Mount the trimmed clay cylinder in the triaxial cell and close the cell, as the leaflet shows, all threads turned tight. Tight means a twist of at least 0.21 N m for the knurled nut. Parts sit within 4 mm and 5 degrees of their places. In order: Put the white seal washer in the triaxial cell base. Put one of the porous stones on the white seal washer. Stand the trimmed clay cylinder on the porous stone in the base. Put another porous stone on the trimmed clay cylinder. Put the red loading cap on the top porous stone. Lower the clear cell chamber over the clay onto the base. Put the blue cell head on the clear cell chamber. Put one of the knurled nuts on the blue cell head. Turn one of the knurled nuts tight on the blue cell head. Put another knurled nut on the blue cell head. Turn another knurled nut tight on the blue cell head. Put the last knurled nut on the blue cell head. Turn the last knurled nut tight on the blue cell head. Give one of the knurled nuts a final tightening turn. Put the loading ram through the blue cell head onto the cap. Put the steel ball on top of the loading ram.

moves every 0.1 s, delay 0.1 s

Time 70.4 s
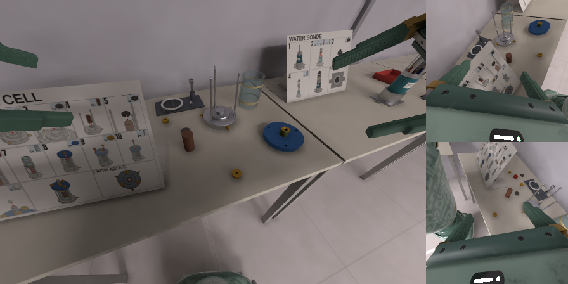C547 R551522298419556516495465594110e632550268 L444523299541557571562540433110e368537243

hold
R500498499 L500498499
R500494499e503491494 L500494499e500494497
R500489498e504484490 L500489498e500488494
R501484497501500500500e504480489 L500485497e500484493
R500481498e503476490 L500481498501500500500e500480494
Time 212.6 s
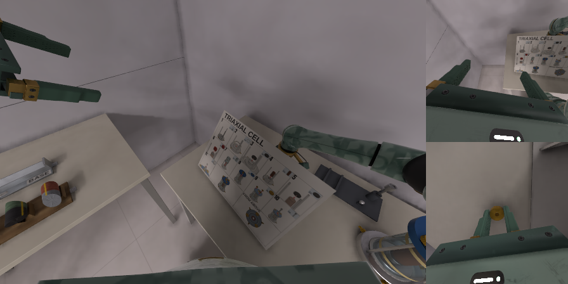C547 R574638342500600500423500436028e617559288 L443524317541557571562540433110e369536252

R498450498499461500500
R498456498499454500500
R499466498499451500500
R499475498499452500500
R499483499499461500500e501493501
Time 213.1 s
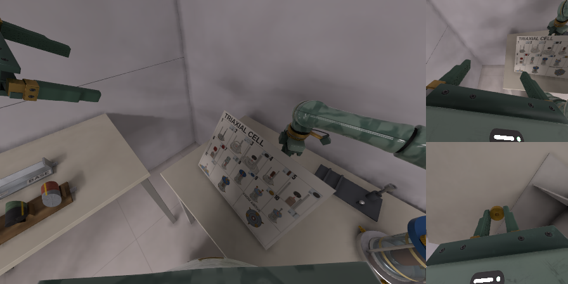C547 R574614341500600501488501401028e622550286 L443524317541557571562540433110e369536252

R500488499499473500500
R500493499500484500500
R500496500500492500500
R500498500500497500500
R500499500500499500500
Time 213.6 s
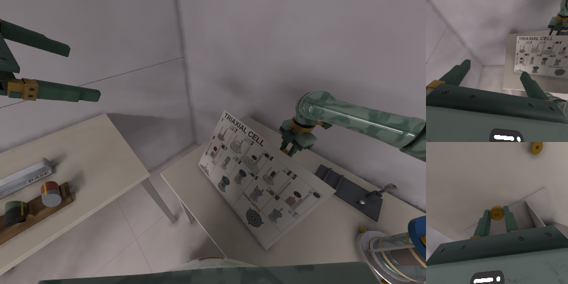C547 R574608340500600500533500406028e622548286 L443524317541557571562540433110e369536252

hold
R500500499
hold
B501502493
B504506481
B506510469
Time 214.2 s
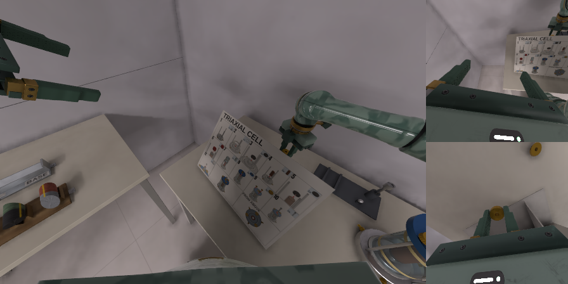C547 R573608340500600500535500406028e622548288 L443524317541557571562540433110e369536251

B508514458
B511517447
B513519438
B513521432
B514523428
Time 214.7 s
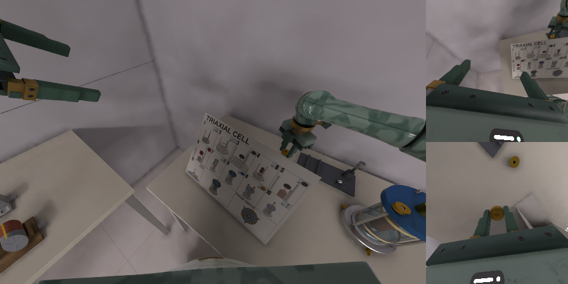C547 R574608340500600500535500406028e622548287 L443524317541557571562540433110e369536252

B515523426
B515523426
B514522430
B513520436
B512518444
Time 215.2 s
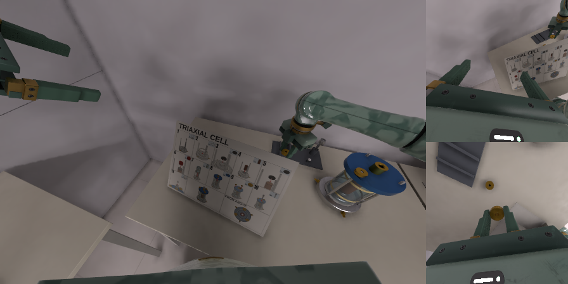C547 R574608340500600500535500406028e622548288 L443524317541557571562539432110e370536248

B509515453
B507511465
B505507477
hold
hold
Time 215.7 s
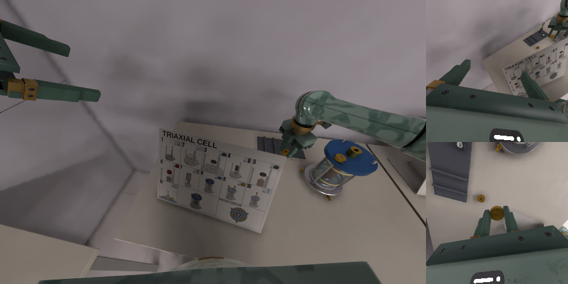C547 R574608340500600500535500406028e623548286 L443524317541557571562539432110e369536252

hold
hold
hold
hold
hold
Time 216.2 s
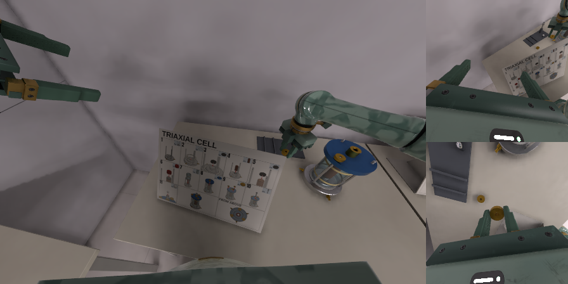C547 R574608340500600500535500406028e622548286 L443524317541557571562540433110e369536252

R508486500500495500500
R516471500500490500500
R523459500500485500500
R529454500500480500500
R537461500499471500500
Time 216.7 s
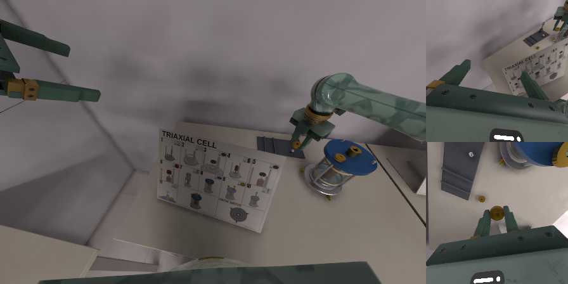C547 R582594341500600501552500414028e626543283 L443524317541557571562540433110e369536252

R545473501499461500500
R550486502499455500500
R552496501500453500500
R553502500500453500500
R553504500500456500500
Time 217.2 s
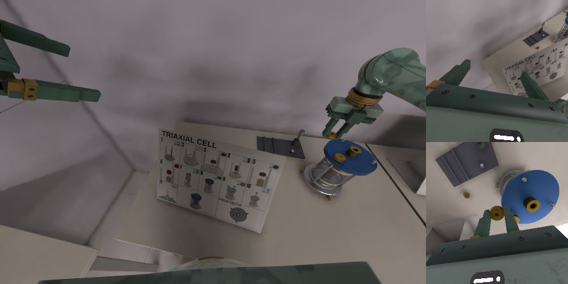C547 R608584342500600500597500477028e632541275 L443524317541557571562540433110e369536252

R543504500500467500500
R531504500500478499500
R519503501500487499500
R509501500501494500500
R503500500
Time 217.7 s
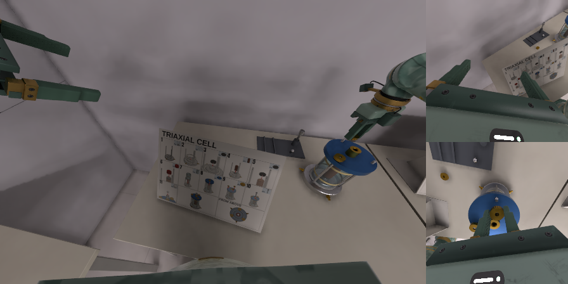C547 R626587342500600500597500524028e634543271 L443524317541557571562540433110e369536252

hold
hold
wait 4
R498505506500499500500
R497511511
R497512509500499500500
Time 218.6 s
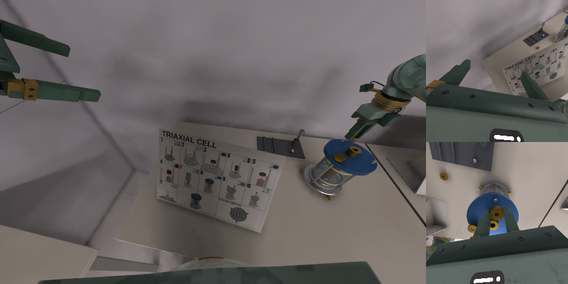C547 R626588344500600500597500525028e633543272 L443524317541557571562540433110e369536252

R499509505
R500507501
R500507499
R500506499
R500504499
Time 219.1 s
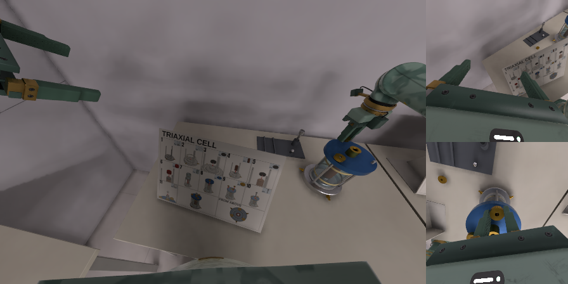C547 R625593346500600500597500526028e632546274 L443524317541557571562540433110e369536252

R500503499
hold
hold
R500503499500525499500
R500503499500550499500
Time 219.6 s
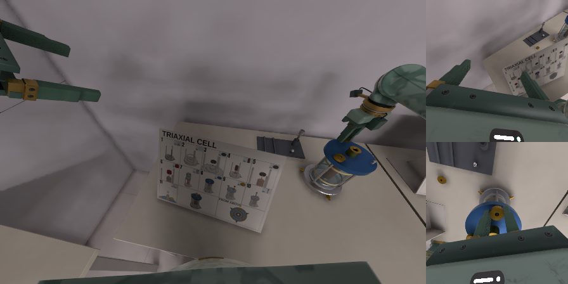C547 R625594346500600501598500521028e632546274 L443524317541557571562540433110e369536252

R500503499500558500500
R500503499500558500500
R500503499500558500500e501493500
R499503499500559500500
R499503499500559500500
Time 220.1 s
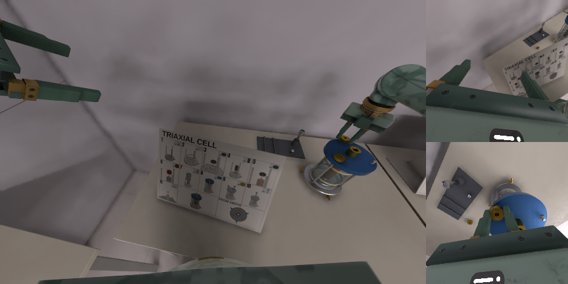C547 R625594347500600501563501423028e632544274 L443524317541557571562540433110e369536252

R499503499500559500500
R499503499500559500500
R499503499500559500500
R499503499500559500500
R499503499500558500500
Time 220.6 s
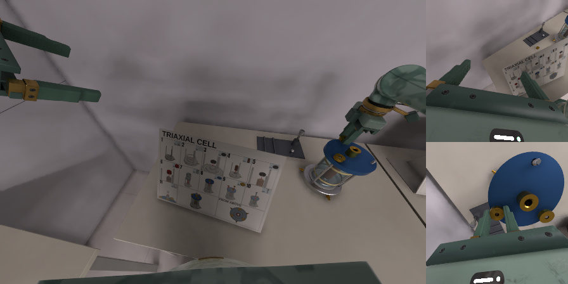C547 R625594346500600501468501405028e632542274 L443524317541557571562540433110e369536252

R499503499500558500500
R500503499500559500500
R500503499500559500500e500495502
R500503500500559500500
R500503500500559500500
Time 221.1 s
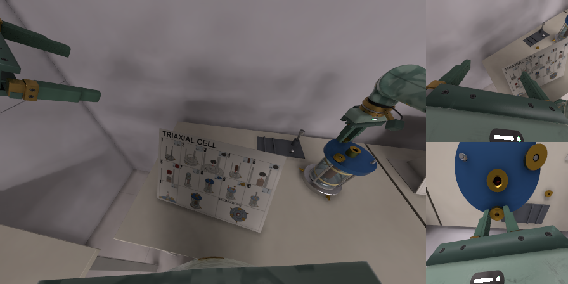C547 R625594346500600500401500488028e633539274 L443524317541557571562540433110e369536252

R500503500500559499500
R500503499500559499500
R500503499500559499500
R500502499500559499500
R500502499500559499500e500494500
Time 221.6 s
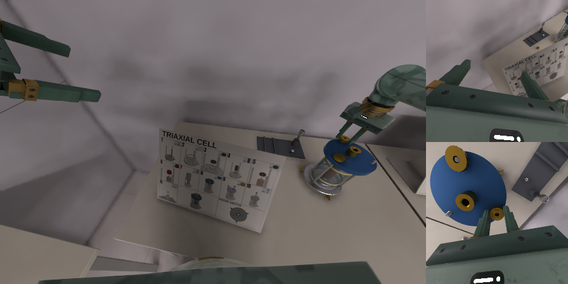C547 R625594346500600500456500590028e632538274 L443524317541557571562540433110e369536252

R500502499500558500500
R500502499500556500500
R500502499500542499500
R500502499500524499510
R500502499500511500508
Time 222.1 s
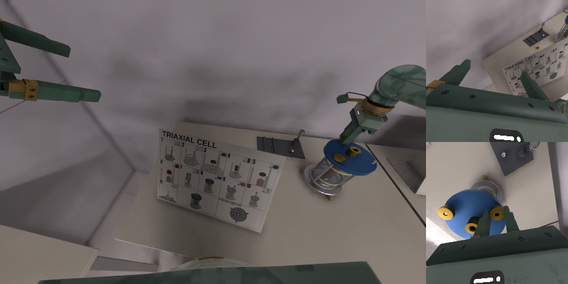C547 R625594346500600500546500589033e632535274 L443524317541557571562540433110e369536252

R500501500500500500500
R500500500500476500500
R500499499500453500500
R500499499500444501500
R500500500500442501500
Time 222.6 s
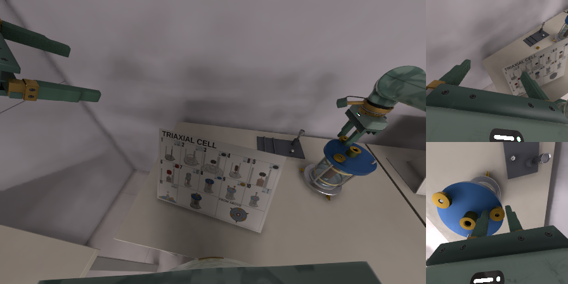C547 R625595346500600500516500599036e632536274 L443524317541557571562540433110e369536252

R500500500500442500500
R500500499499442500500e500500499
R500500499499442500500
R500499500500442500500
R500499500500442501500
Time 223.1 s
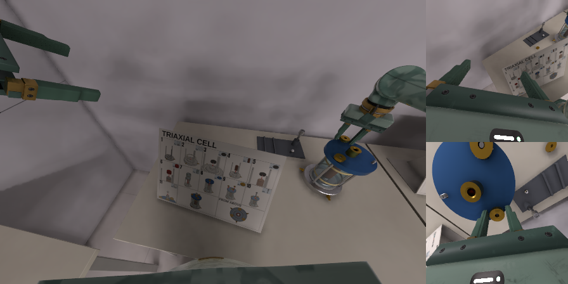C547 R625594346500600500412500548036e633538274 L443524317541557571562540433110e369536252

R500500499499442501500
R500500500499442500500
R500500500500442500500
R500500500500442500500
R500499499500442500500
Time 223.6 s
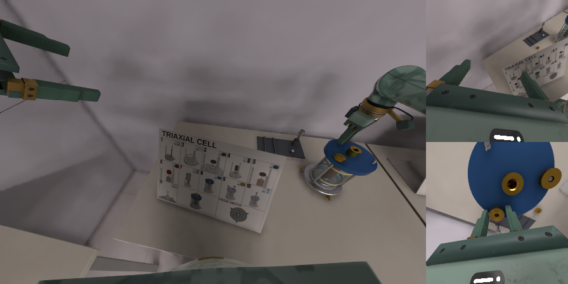C547 R625595346500600500413500451036e632540274 L443524317541557571562540433110e369536252

R500499500500442501500
R500500500500442500500
R500500500500442500500e500501500
R500499500499442500500
R500499499499442500500
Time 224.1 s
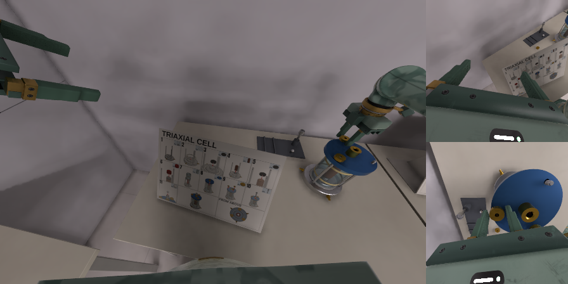C547 R625595346500600500506500400036e632542273 L443524317541557571562540433110e369536252

R500500499500442501500
R500500500500442501500
R500500500500442500500
R500500500500442500500
R500500499500445500500
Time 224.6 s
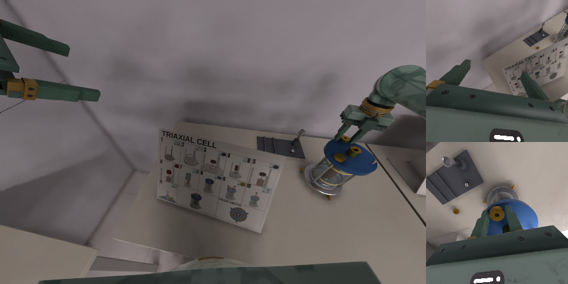C547 R625594346500600500593500462036e632545274 L443524317541557571562540433110e369536252

R500499499500460500500
R500499500500477500464
R500500500500489500500
hold
hold
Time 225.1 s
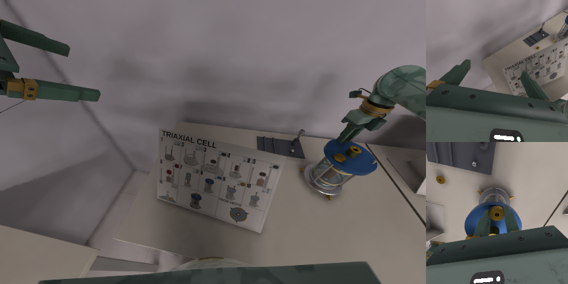C547 R625594346500600500596499526029e632546274 L443524317541557571562540433110e369536252

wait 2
R500500500500525500500e500496501
R500500500500550500500
R500500500500558500500
R500500500500558500500
R500500500501558499500
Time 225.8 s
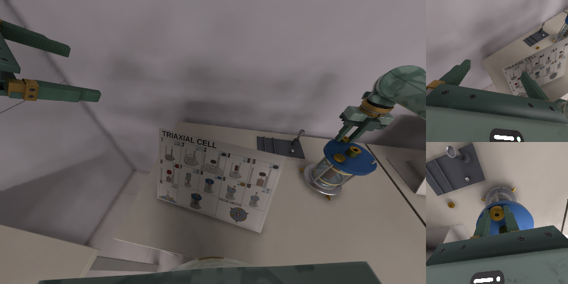C547 R625595346500600500597500478029e632545274 L443524317541557571562540433110e369536252

R500500500501558499500
R500500500500558500500
R500500499500558500500e501493500
R500500499500558499500
R500500499500558499500
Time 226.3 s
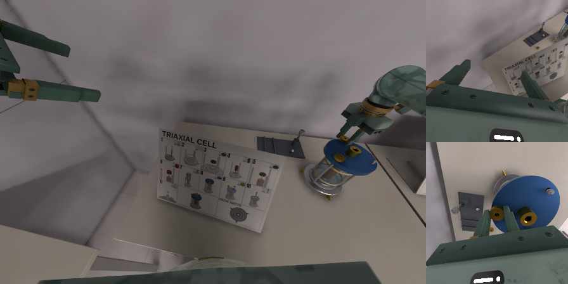C547 R625594346500600500511500401029e632542274 L443524317541557571562540433110e369536252

R500500499500558499500
R500500499500558500500
R500500499501558500500
R500500499501558499500
R500500499500558499500
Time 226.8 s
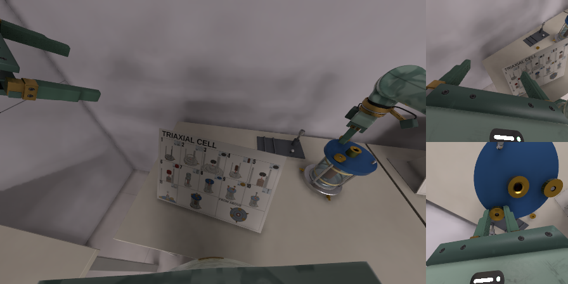C547 R625594346500600500415500447029e632540273 L443524317541557571562540433110e369536252

R500500499500558499500
R500500499500558499500e500493500
R500500499500559499500
R500500499500558499500
R500500499500558499500
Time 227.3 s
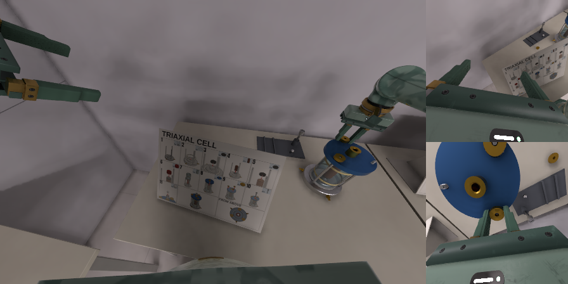C547 R625595346500600500415500553029e632538274 L443524317541557571562540433110e369536252

R500500499500558499500
R499500499500558499500
R499500499500558499500
R499500499500555499500
R499500499500540500500
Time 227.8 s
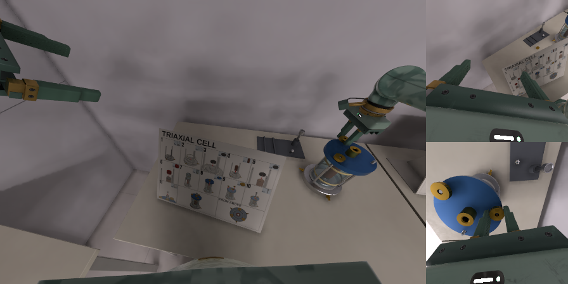C547 R625595346500600500511500599029e632536274 L443524317541557571562540433110e369536252

R499500499500524500510
R499500499500511500507
R500499500
hold
R500499500500496500500
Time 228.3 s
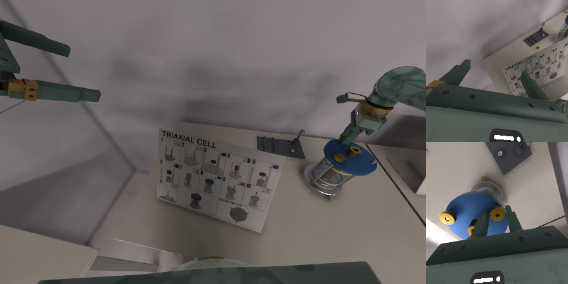C547 R625595346500600500551500586036e632536274 L443524317541557571562540433110e369536252

R500499500500475500500
R500500500500453500500e500499500
R500500499500444501500
R500499499500442501500
R500500499500442500500
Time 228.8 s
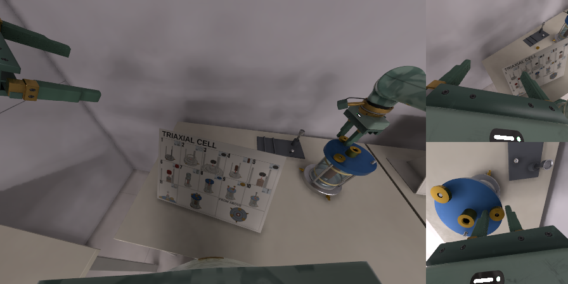C547 R625595346500600500494500600036e632536274 L443524317541557571562540433110e369536252

R500500500500442500500
R500499500499441500500
R500499500499442500500
R500500500500442501500
R500500500500442501500
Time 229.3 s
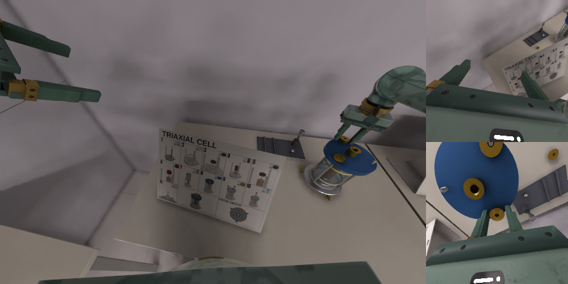C547 R625595346500600500412500548036e632539274 L443524317541557571562540433110e369536252

R500499499500442500500
R500499499500442500500
R500500500499442500500
R500500500499442500500e499502502
R500500500500442500500
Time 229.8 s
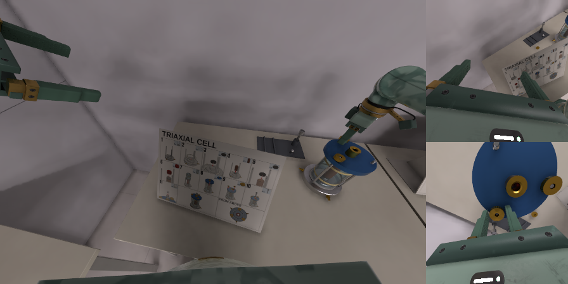C547 R625595346500600500426500433036e632541274 L443524317541557571562540433110e369536252

R500499500500442500500
R500499499500442500500
R500500499500442501500
R500500500499442501500
R500499500500442500500e500501500
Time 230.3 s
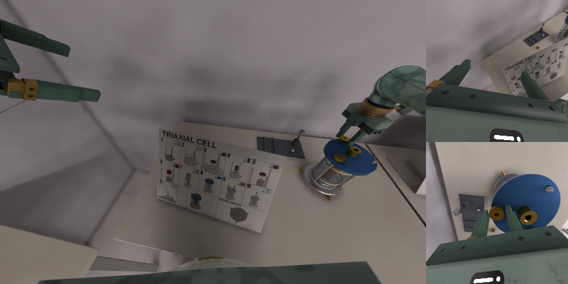C547 R625594346500600500517500402036e632543273 L443524317541557571562540433110e369536252

R499499500500442500500
R500499500500442500500
R500500500500442501500
R500500499499445501500
R500500499500460500500
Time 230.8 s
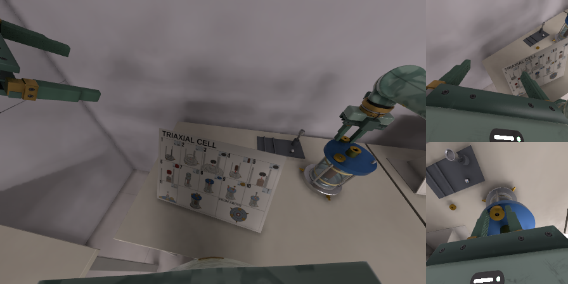C547 R625594346500600500599500484036e632545274 L443524317541557571562540433110e369536252

R500500500500477500464
R500499500500490500500
hold
R500499500500500500500
hold
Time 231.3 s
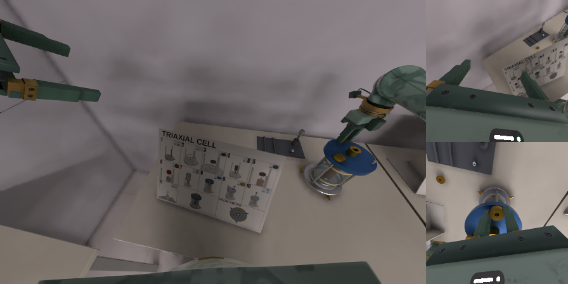C547 R625595346500600500597500526029e632546274 L443524317541557571562540433110e369536252

hold
R500499500500525500500
R500499500501550500500
R500499500501557499500
R500499500500558499500
R500499500500558499500
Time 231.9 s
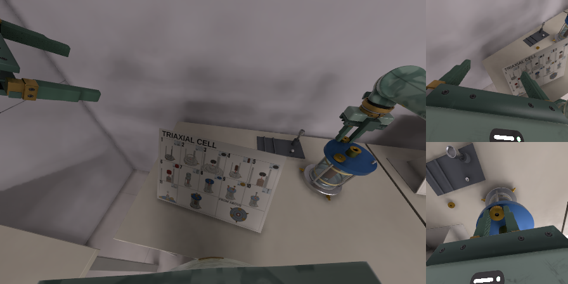C547 R625595346500600500594500467029e632545274 L443524317541557571562540433110e369536252

R500499500500558499500e501491499
R500499500500558499500
R500499499500558499500
R500499499500558499500
R500499499500558499500
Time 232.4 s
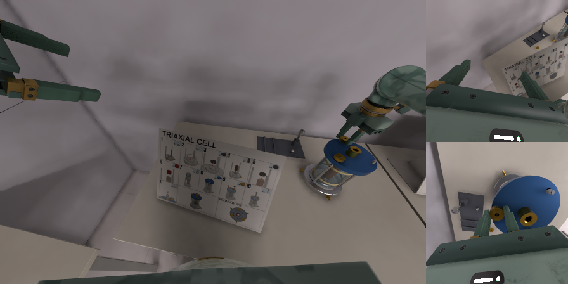C547 R625595346500600500511500401029e632542274 L443524317541557571562540433110e369536252

R500499499501558499500
R500499499501558500500
R500499499500558500500
R500499499500558499500
R500499499500558499500
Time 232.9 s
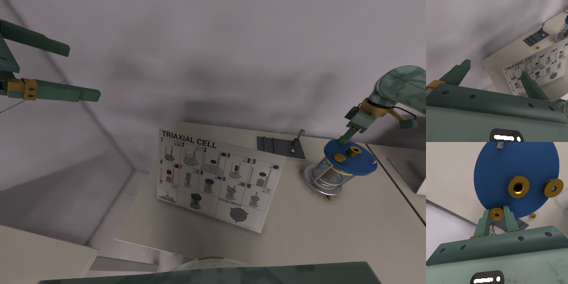C547 R625595346500600500415500447029e632540274 L443524317541557571562540433110e369536252

R500499499501559499500
R500499499501559499500
R500499499500558499500e500493500
R500499499500558500500
R500499499500558500500
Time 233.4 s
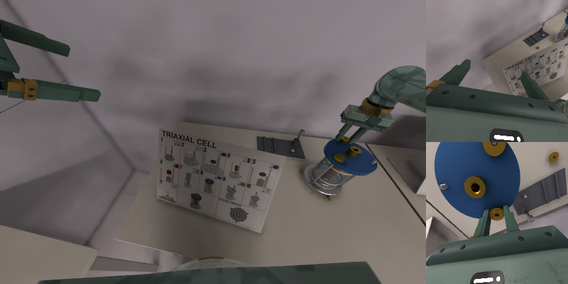C547 R625595346500600500415500553029e632538274 L443524317541557571562540433110e369536252

R500499499500558499500
R499499499500558499500
R499499499500558500500
R499499499500555500500
R499499499500540500500
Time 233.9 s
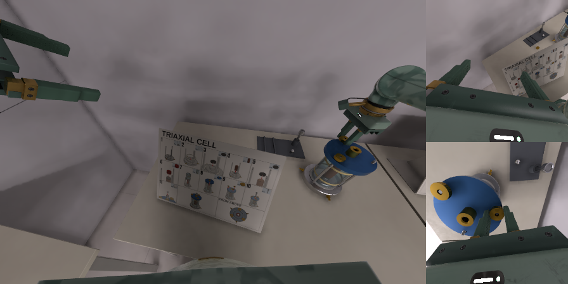C547 R625595346500600500500500600029e632536274 L443524317541557571562540433110e369536252

R499499499500523500510
R499499499500511500507
hold
hold
R501500500500496500500
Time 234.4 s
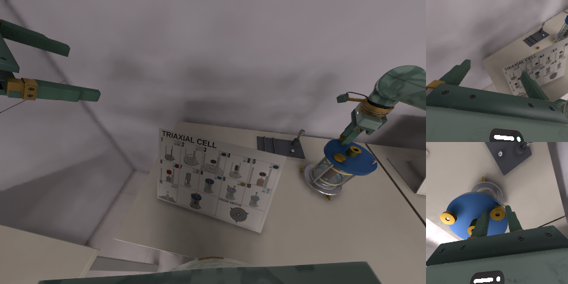C547 R625594346500600500551500586036e632536274 L443524317541557571562540433110e369536252

R501500500500475500500
R500499500500452500500e500500499
R500499500500443500500
R500499500500442500500
R500500499500442501500
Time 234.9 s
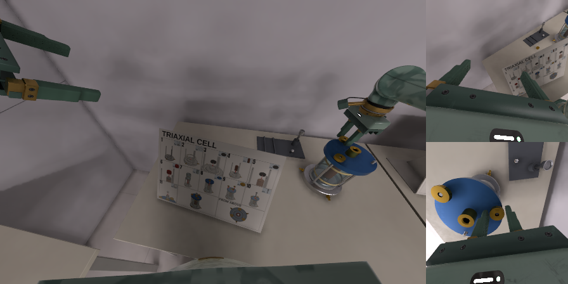C547 R625595346500600500493500600036e632536274 L443524317541557571562540433110e369536252

R500500499499442501500
R500500499499442500500
R500499500500442500500
R500499500500442500500
R500500500500442500500
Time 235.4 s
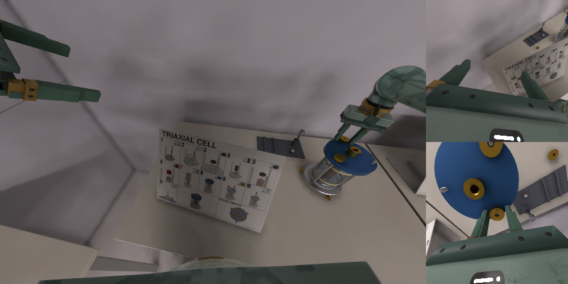C547 R625595346500600500407500537036e632539274 L443524317541557571562540433110e369536252

R500500500499442501500e499501501
R500499500499442501500
R500499500500442500500
R500500499500442500500
R500500499500442500500
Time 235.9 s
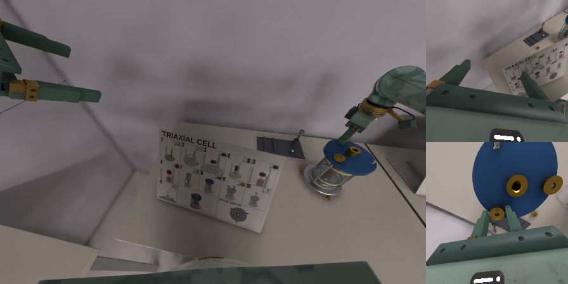C547 R625595346500600500426500433036e632541274 L443524317541557571562540433110e369536252

R500500500500442500500
R500500500500442500500
R500499499499442501500
R499499499499442501500
R500500500500442500500e500501501
